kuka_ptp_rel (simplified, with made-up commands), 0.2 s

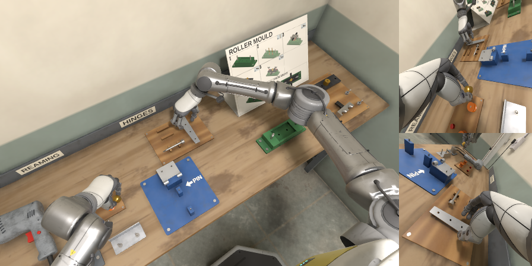R joints 70 38 -62 68 107 -64 -52, 741 -106 52, 0 2 -100, 6 100 2, 40, tips 14 22 134, 26 78 135, 7 78 135, -11 44 71. L joints 58 81 -62 126 78 -46 15, 581 260 137, 0 0 -100, -67 74 0, 7, tips 16 -35 135, 16 -68 136, 7 -48 73, -11 -45 64. Torso joints 721. Camera 252 183 935, 41 -30 -86, -57 -82 2

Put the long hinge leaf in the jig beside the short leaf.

R: PTP_REL {A1 -0.51, A2 -0.23, A3 0.00, A4 -0.11, A5 -0.46, A6 0.60, A7 -0.40}
R: SET_thumb({thumb_x 0.2, thumb_y 1.2, thumb_z 0.0})
L: GRIP(0.0)
